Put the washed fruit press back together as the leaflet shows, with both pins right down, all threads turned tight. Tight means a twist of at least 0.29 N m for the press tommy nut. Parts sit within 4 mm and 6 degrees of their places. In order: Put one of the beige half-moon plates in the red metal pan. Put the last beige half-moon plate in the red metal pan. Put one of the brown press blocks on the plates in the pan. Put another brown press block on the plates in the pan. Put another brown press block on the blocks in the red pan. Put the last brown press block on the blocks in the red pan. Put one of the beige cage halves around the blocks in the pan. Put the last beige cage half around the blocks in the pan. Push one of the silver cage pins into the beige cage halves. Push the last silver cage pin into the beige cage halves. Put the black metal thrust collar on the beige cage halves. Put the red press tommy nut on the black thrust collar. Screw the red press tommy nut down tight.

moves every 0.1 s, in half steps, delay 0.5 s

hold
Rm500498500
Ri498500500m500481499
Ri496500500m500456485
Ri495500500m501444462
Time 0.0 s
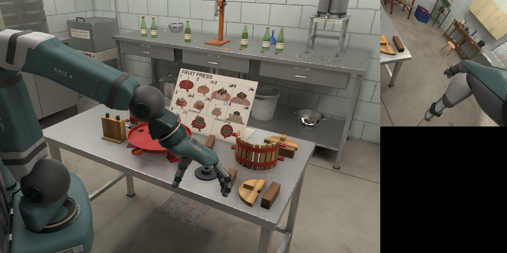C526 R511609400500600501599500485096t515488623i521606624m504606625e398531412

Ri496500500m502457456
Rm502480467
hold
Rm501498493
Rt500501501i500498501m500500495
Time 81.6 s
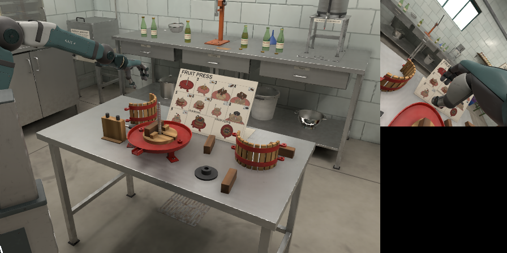C526 R450604580524593526556465575046t515516624i521577626m504577625e372536477

hold
hold
R523504492506510507500
R547510483512520514500
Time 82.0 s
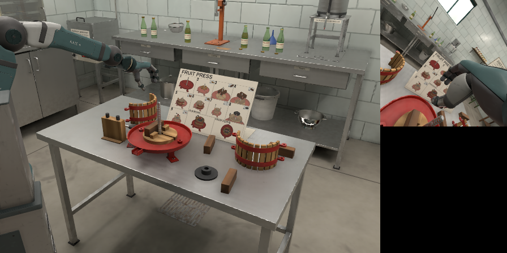C526 R459604574525593525560464572046t515516624i521577626m504577625e375536475

R569514475517530521500
R583516468523536523500
R595520462526540524500
R602522459528542525500
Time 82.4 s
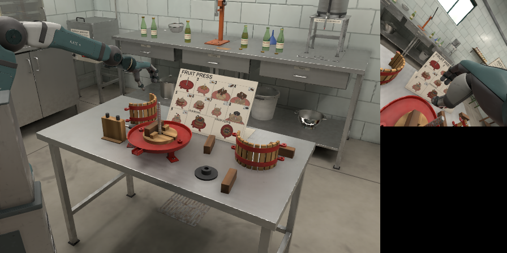C526 R459604574525593525561464571046t515516624i521577626m504577625e375536475

R605522458528542525500
R605524458530542526500
R603526457531542524500
R601532457532540522500
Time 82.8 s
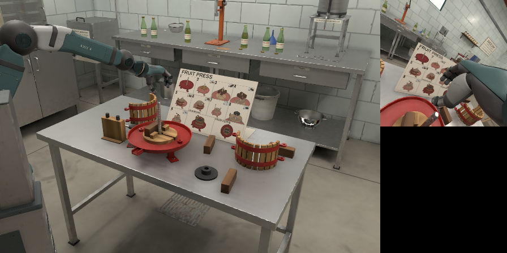C526 R474607569517592534581467549046t515516624i521577626m504577625e381539477

R596546459531538520500
R587560464528534516500
R572578470522528514500
R554592475518522510500
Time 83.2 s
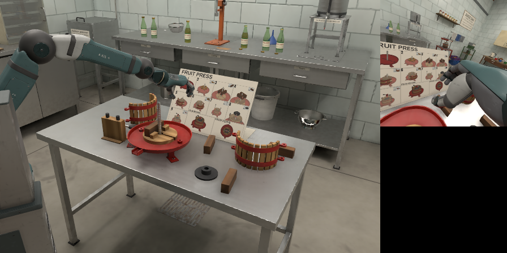C526 R496612561512586550597479513046t515516624i521577626m504577625e393546479

R537600481513514506500
R520598489507508503500
R509586493
R504572495
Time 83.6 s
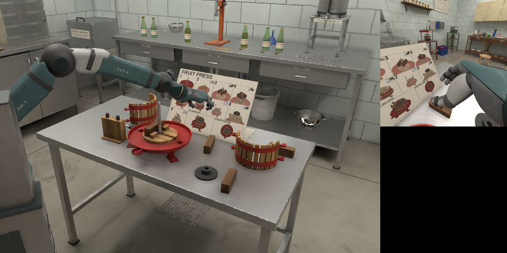C526 R516623554515575564598494483046t515516624i521577626m504577625e406556481

R501550498
R501532498
R501518498
R500508500
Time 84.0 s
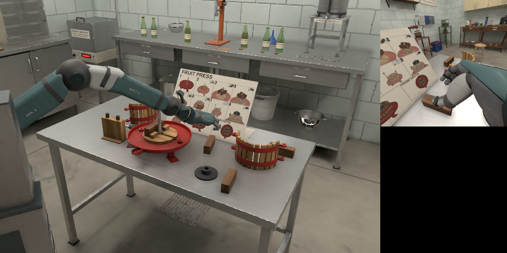C526 R523644551518571568596500474046t515516624i521577626m504577625e415568483

hold
hold
R500500500
hold
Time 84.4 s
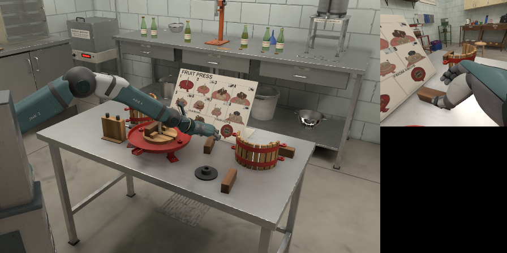C526 R523655550518571568596500474046t515516624i521577626m504577625e418574485

hold
R501514498
R501528498
R501538498
R499538497
R499528497
R501516498
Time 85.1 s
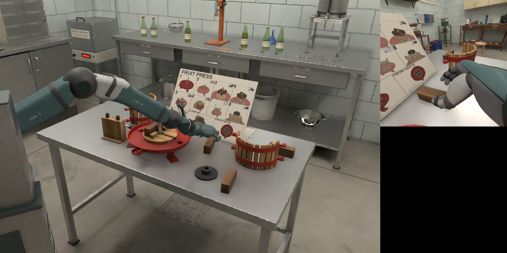C526 R523655551518571568596500474046t515516624i521577626m504577625e419575485

R501508498
hold
R500502500
hold
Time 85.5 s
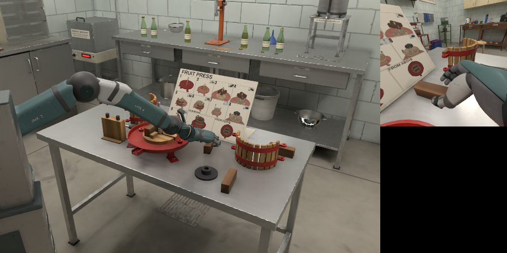C526 R523663550519571568596500474046t515516624i521577626m504577625e420579486

hold
hold
Rt500505500i500494500m500495500
hold
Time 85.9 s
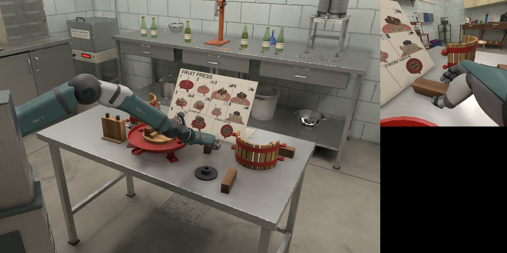C526 R524665550519571568596500473046t515516624i521577626m504577625e421580486

Ri500494500m500495500
Rt500504500i500493500m500495500
Rt500504500i500494500m500495500
Rt500504500i500493500m500495500
Rt500504500i500493500m500494500
Rt500499500i500498500m500494500
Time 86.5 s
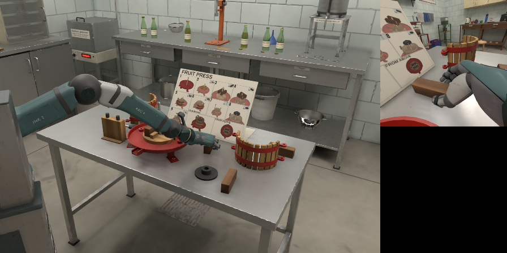C526 R524665550519571568596500474040t515519624i521573626m504574626e421580486

Rm500494500
Rt500507499i499493498m500499499
Rt501519496i499487496m501497498
Rt502528492i499482494m501495497
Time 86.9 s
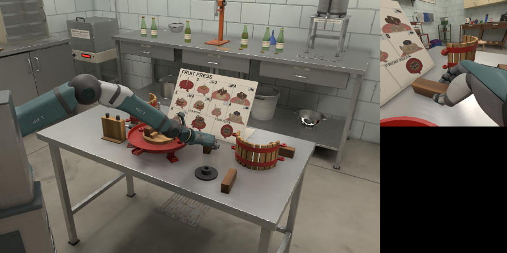C526 R524665550519571568596500474029t515523624i521567626m504568625e421580486

R500494500t503529491i499482493m501493497
R500482500i499481493m500492497
R499468497
R496454494500502500500
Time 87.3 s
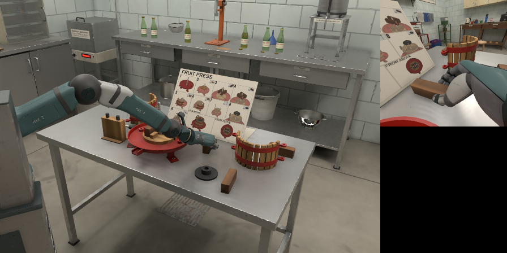C526 R524665550519571568596500474028t515521625i521564626m504563626e421580486

R495438487
R490426478500502500500
R487418470500502500500
R486412468500504500500
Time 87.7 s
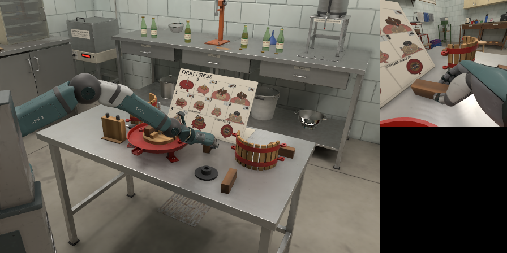C526 R524664550519571568596500474024t515525624i521563626m504564625e421579486

R486410468500504500500
R486410468500504500500
R487416470
R490426474500502500500
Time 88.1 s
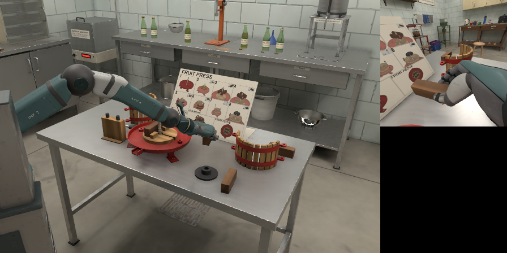C526 R522651547519571568596500472024t515525624i521563626m504564625e417570483

R490438478500502500500
R492450483500502500500
R496466489
R498486495
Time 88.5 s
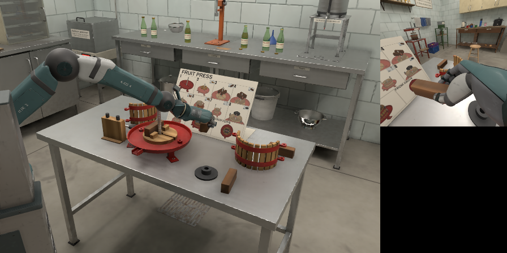C526 R519631540522571568595500470024t515525624i521563626m504564625e409557477

hold
hold
hold
B507500498
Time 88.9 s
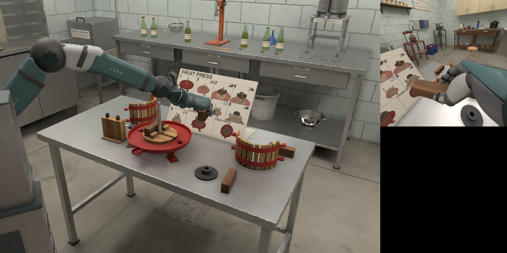C526 R517617535523571567595500468024t515525624i521563626m504564625e403550472

B518500496
B531500493
B542500491
B552499489
B558499487
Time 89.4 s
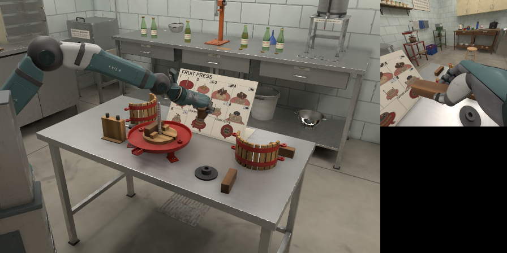C526 R517616534523571567595500468024t515525624i521563626m504564625e402549472

B561499488
B562499489
B560499489
B555500490
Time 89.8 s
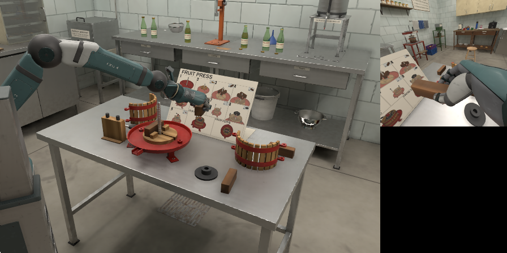C526 R513616542524571567594500466024t515525624i521563626m504564625e397549482

B547500491
B537500491
B526500493
B513500497
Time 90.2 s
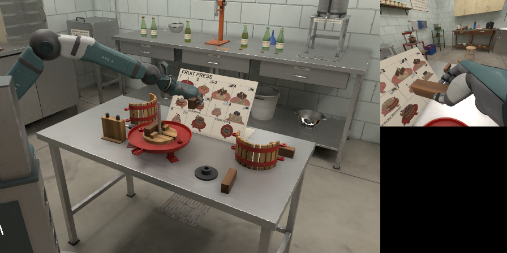C526 R506616560527571565593500462024t515525624i521563626m504564625e388549505

hold
Rt505528491i499480493
hold
hold
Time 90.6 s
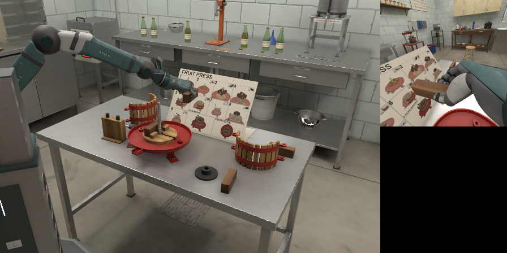C526 R501616575529571565592499460024t515525624i521563626m504564625e381549523

R492486488500502500500
R483476469500504500500
R469484450502506501500
R459500434502510501500
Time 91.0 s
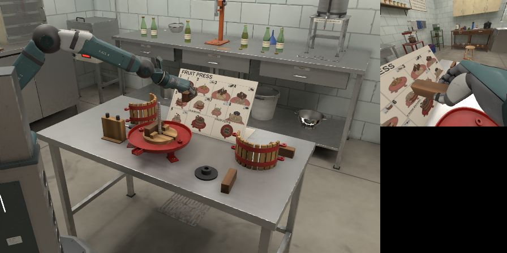C526 R501616577529571565591500459024t515525624i522563626m504564625e380549526

R453514421502512501500
R449524415502512501500
R446536418500512500500
R446550429500510500500
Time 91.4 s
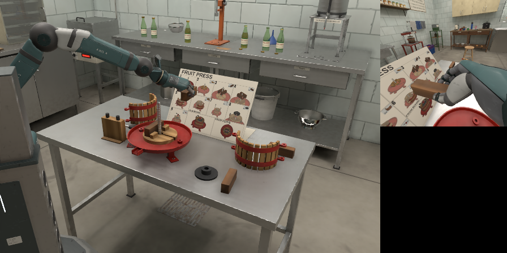C526 R499613574530571564591500458024t516524625i522563626m504564625e378547524

R450566450502508501500
R457576473
R467572495
R478562510499498502500
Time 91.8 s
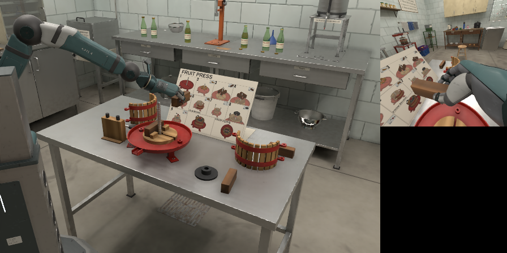C526 R489616558535570563587501450024t516524625i522563626m504564625e369540518

R487544514499496502500
R493528510
R495514507
R498506504
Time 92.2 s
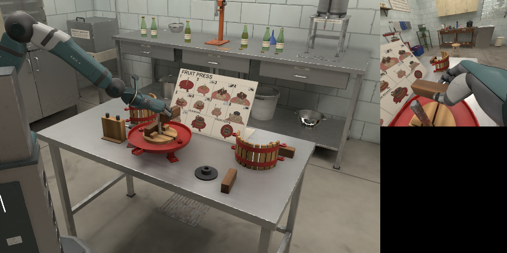C526 R478629546539569561584501445024t516524625i522563626m504564625e366538515

R499502502
hold
hold
hold
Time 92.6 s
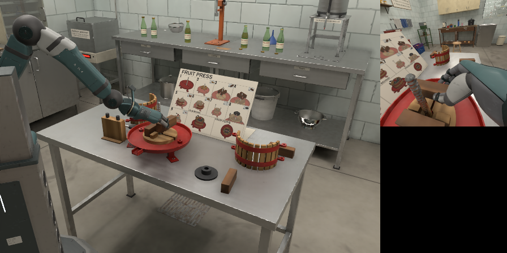C526 R475639548537569561585501447024t516524625i522563626m504564625e370541517

R499512502
R497524503501498498500
R494530504
R492530503
R495524502
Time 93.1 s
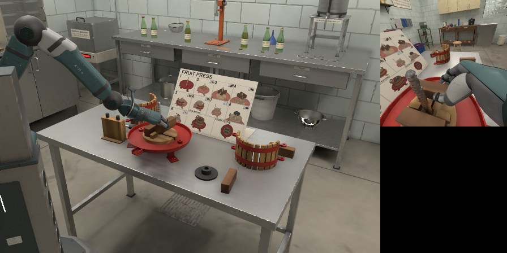C526 R474640549537569562585502447024t516524625i522563626m504564625e371541517

R497514501
R500508500
hold
R500500500
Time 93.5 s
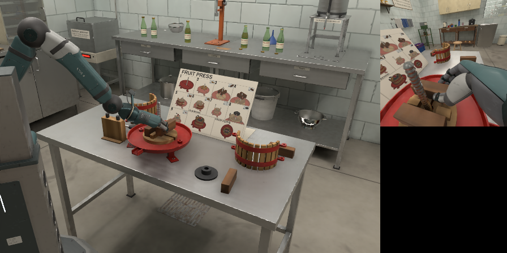C526 R474645549537569562585501448024t516524625i522563626m504564625e374543518

hold
hold
Rt502515497i499490497m500496499
Rt501500500i500499500m500499500
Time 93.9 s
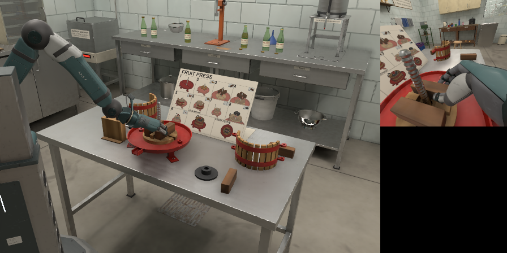C526 R473649550537569562585501448024t516524625i522563626m504564625e376544519

Rt500498500i500502500m500502500
Rt500496500i500504500m500504500
Rt500492499i500514499m500511499
Rt499490499i499515499m500512500
Rt499495499i499510499m500509500
Rt499500500i499503500
hold
